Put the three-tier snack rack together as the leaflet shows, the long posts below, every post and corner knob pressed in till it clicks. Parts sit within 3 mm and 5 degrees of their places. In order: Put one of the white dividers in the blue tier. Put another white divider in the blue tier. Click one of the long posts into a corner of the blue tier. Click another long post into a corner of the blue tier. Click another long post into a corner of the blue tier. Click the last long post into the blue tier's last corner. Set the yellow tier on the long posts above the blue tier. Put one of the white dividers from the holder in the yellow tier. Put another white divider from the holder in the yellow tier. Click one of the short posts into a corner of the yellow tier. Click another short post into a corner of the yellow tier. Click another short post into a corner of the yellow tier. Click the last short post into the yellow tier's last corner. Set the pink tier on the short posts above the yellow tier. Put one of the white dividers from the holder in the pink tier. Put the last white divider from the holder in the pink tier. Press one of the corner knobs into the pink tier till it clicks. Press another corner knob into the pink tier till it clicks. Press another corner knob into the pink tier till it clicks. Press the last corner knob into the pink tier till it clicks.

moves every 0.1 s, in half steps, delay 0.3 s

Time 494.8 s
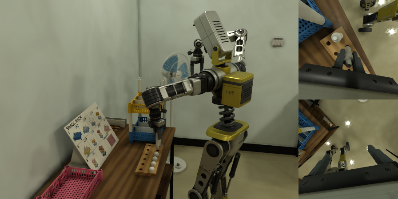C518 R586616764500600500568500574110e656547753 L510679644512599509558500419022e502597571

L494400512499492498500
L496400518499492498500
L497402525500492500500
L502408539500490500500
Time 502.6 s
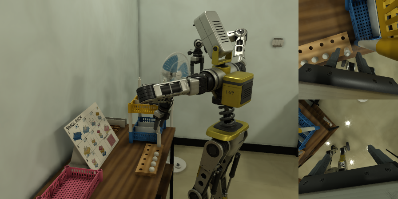C518 R586616764500600500568500574110e656547753 L511674658477595519565500576046e494598586

L501578502
L500572500e492526529
L500546500
L500520500
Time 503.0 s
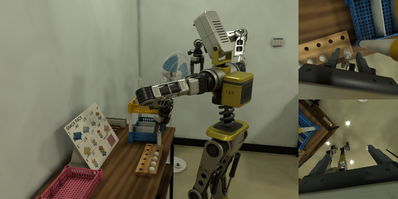C518 R586616764500600500568500574110e656547753 L511686658477596519565500576046e492603590

L500508500
hold
hold
L500498500500500500460
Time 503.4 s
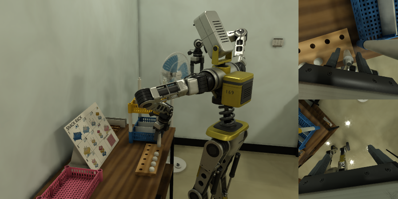C518 R586616764500600500568500574110e656547753 L511693658477595519565500576046e492605593

L500498500500500500460
L500500500500500500462
hold
L500496500
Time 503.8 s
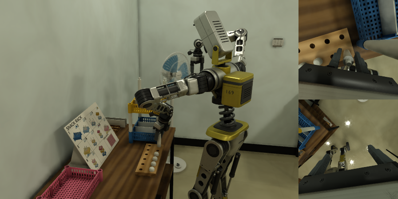C518 R586616764500600500568500574110e656547753 L511692658477595519565500576022e492605593

L500472500
L496448495
L476436476
L456434456
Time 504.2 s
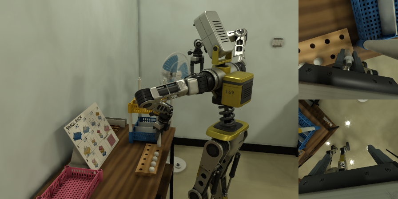C518 R586616764500600500568500574110e656547753 L511690658477595519565500576022e492604592

L447430452500502500500
L445428459
L444426467
L442422477
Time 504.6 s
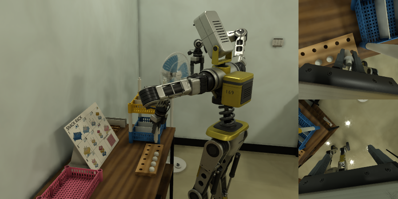C518 R586616764500600500568500574110e656547753 L503675651477595520565500576022e501597574

L440420488500502500500
L441420503
L444420519
L447422533
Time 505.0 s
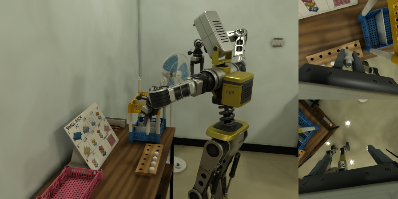C518 R586616764500600500568500574110e656547753 L490658645478595520566500575022e510596563

L453424544
L458426553500502500500e459466558
L461428561
L466432567
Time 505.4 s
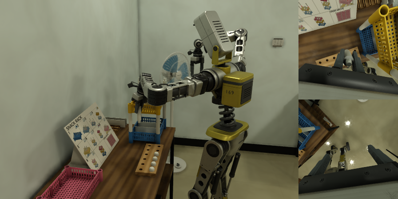C518 R586616764500600500568500574110e656547753 L478640652478596520566500575022e503592570

L472444575
L474454584
L472476591
L472496588501502502500e478478586
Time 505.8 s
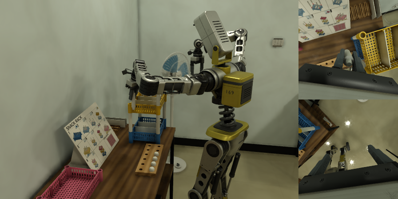C518 R586616764500600500568500574110e656547753 L471625667478596520567500575022e495584585

L483504556e491482550
Le498494517
hold
L500500497500500500500
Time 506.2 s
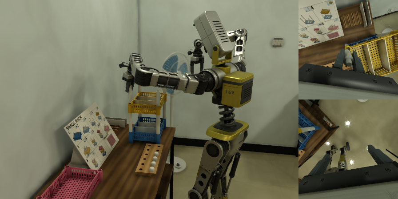C518 R586617765500600500568500574110e656547753 L466623684478596520567500574022e490578602

L500502500
L500510500
L500518497
L500524497
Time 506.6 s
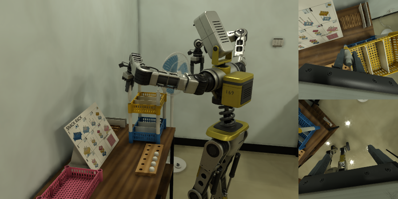C518 R586616764500600500568500574110e656547753 L466622684478595520567500574022e490578602

L500524500
L500524500
L500524500
L500524500
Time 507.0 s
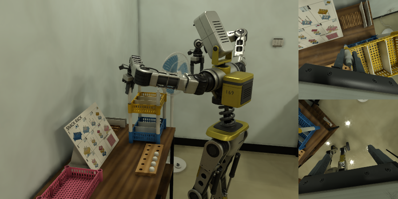C518 R586616764500600500568500574110e656547753 L466627684478595520567500574022e490580602

L500522500
L499522498
L499522498498500497500
hold
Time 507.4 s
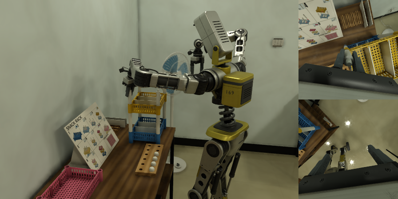C518 R586616764500600500568500574110e656547753 L466630684477595521567500574022e490581601

hold
L499510498
L499502498499500498524
L500500497
L500498500
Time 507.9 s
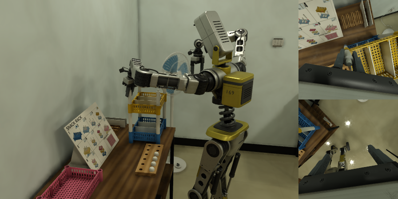C518 R586616764500600500568500574110e656548753 L466630684478595520567500574022e490582602

hold
L501490502
L500454500
L498414497
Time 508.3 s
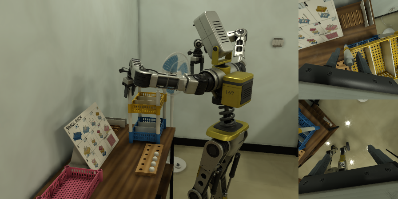C518 R586616764500600500568500574110e656548753 L466630684478596520567500574046e490581602

L492400481500496500500
L485410461501492502500
L475438436501490502500e515484458
L468464416500490503484
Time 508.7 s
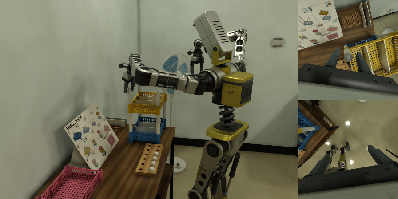C518 R586616764500600500568500574110e656547753 L465618683478596520567500574046e491577602

L463486404500490503500
L462502403501490502500
L463514404500490500500
L465522406498492501500
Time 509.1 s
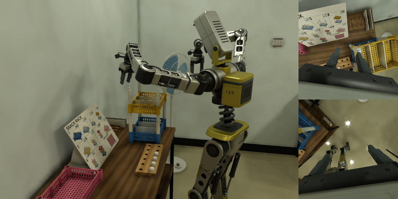C518 R586616764500600500568500574110e656547753 L460605667475595519561501579030e494577590

L466528405500492503500
L466532405501490502500
L467536409501490502500
L465542413500490503500
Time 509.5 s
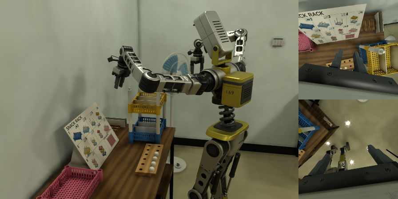C518 R586616764500600500568500574110e656547753 L451609646473595517556501583030e500585576

L465548416500490503500
L467556419501490502500
L467564425501490502500
L466570430501490502500
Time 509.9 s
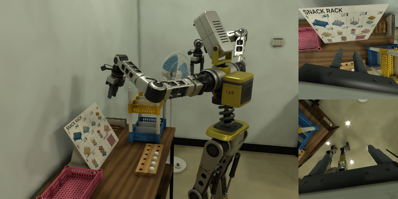C518 R586616764500600500568500574110e656547753 L444617626470594516549501587030e507592566

L466576437500490503500
L467578442500490503500
L469580443501490502500
L468582446501490502500e504510499
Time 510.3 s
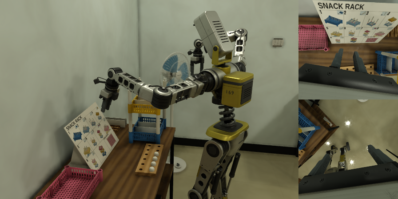C518 R586616764500600500568500574110e656547753 L436632610468594515543500590030e512596561

L468584449500490503500
L467586455500490503500
L468588456501490502500
L468588456502490503500
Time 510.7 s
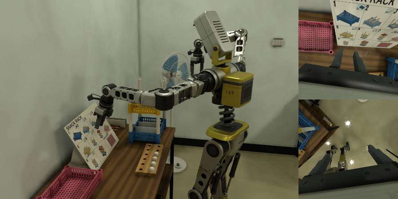C518 R586616764500600500568500574110e656548753 L429651597466593512536500593030e513597560

L468586456502492503500
L468588459501492502500
L466588460500490503500
L469582463500490503500
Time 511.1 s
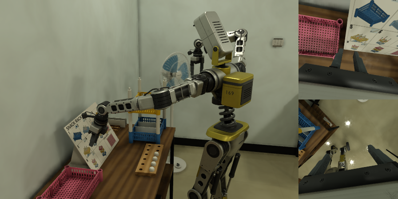C518 R586616764500600500568500574110e656548753 L422670587464593511529500596030e507597566

L481552479500494503500
L494518495
hold
hold
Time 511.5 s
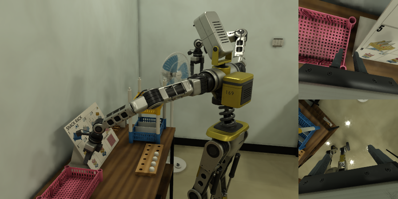C518 R586616764500600500568500574110e656548753 L415688578462592508522500597030e499602577

L500502503
hold
L501506504
L503514508502500499500
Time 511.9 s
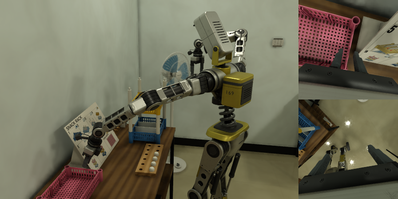C518 R586616764500600500568500574110e656548753 L415689578462592508522500598030e499603577

L503526508
L502536503
L498542501
L498544501
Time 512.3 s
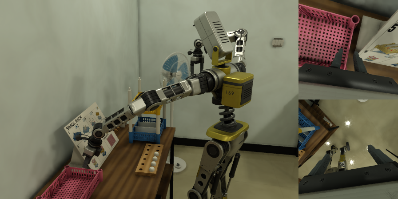C518 R586616764500600500568500574110e656548753 L415691579462592509522500598030e498604579

L500538500
L502524499
L502510499
hold
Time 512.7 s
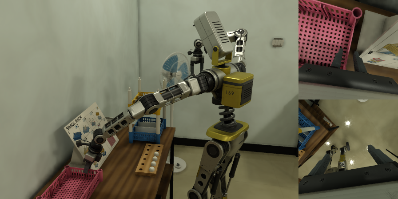C518 R586616764500600500568500574110e656548753 L415700580462592509522500598030e496612584

hold
L500500500500500500470
hold
L500500500
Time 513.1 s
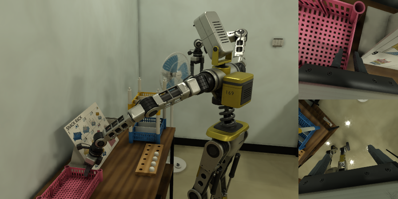C518 R586616764500600500568500574110e656548753 L415703580462592509522500598030e497613585

hold
hold
hold
L500480500
L499458498
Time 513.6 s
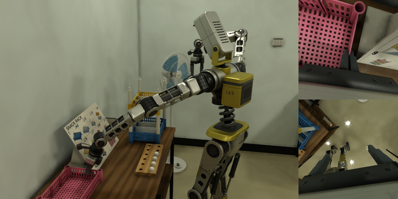C518 R586616764500600500568500574110e656548753 L415703579462592509522500598002e497613585

L493428488
L489406483
L490396480e516446462
L492396483
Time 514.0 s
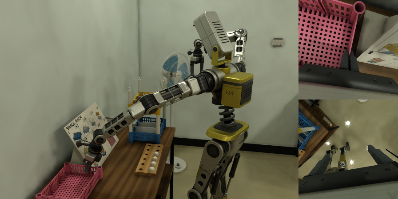C518 R586616764500600500568500574110e656548753 L415694579462592509522499598002e497606580

L493394488
L495394494
L500394500
L505396506
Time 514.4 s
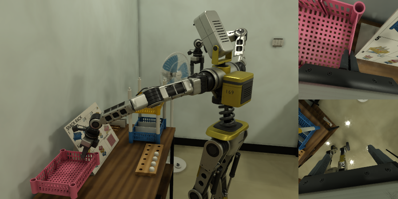C518 R586616764500600500568500574110e656547753 L413670575462592509522499598002e502596572

L511398514
L518400524
L525404536
L531410547
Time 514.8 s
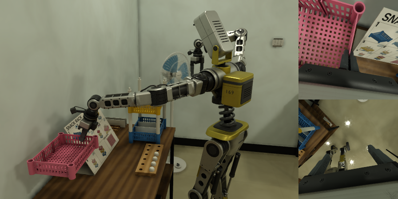C518 R586616764500600500568500574110e656547753 L414647576462592509521499598002e507594566

L537420557
L544432567
L551444575
L554452582
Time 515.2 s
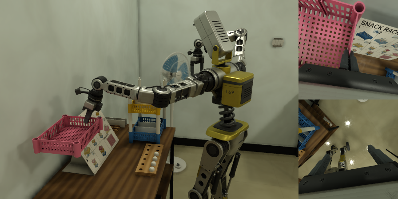C518 R586616764500600500568500574110e656547753 L421627586462592509521500598002e510594563

L555460587
L556468588
L560476590
L561480592
